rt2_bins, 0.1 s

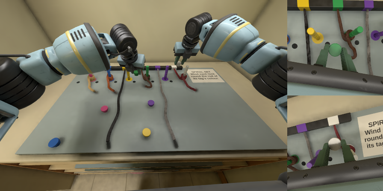R 748 -244 912, 36 -1 -93, -3 -100 0, 30. L 673 13 906, 47 -14 -87, -30 -96 0, 30. Base. Head -3 47. Camera 227 -4 1195, 68 -4 -73, -5 -100 0

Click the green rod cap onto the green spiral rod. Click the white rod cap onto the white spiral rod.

0 122 121 135 128 128 128 255 136 116 136 128 128 128 255 128 128 128 128 128
